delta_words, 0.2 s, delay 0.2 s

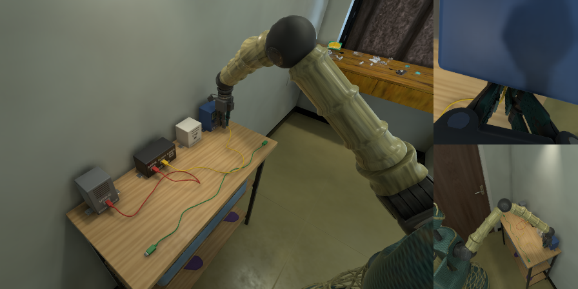R 61 661 942, 1 100 -1, 61 0 79, 10. Base. Camera 1511, 3 65 76, 100 -5 0

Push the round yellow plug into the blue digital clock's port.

R left 10 away 9 tipaway 0 close 10 B500500500
